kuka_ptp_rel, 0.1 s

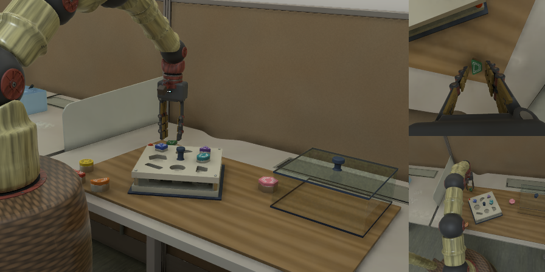R joints -32 52 20 52 0 55 -3, 683 414 68, 0 0 -100, -58 81 0, 42. Torso joints 201. Base. Camera -144 -891 564, 57 76 -31, 81 -58 4

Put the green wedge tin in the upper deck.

PTP_REL {A1 0.05, A2 0.23, A3 0.17, A4 0.00, A5 0.00, A6 -0.41, A7 -0.05}
